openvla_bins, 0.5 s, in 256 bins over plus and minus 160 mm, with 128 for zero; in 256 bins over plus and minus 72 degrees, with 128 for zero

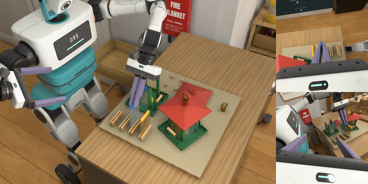R -312 -29 1081, 73 -14 67, 48 80 -36, 128. L -17 44 1124, -26 93 27, -85 -36 39, 7. Base. Camera 1878, -5 -70 -71

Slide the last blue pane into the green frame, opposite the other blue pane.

128 128 128 128 128 128 255 135 81 106 127 109 109 0 128 128 128
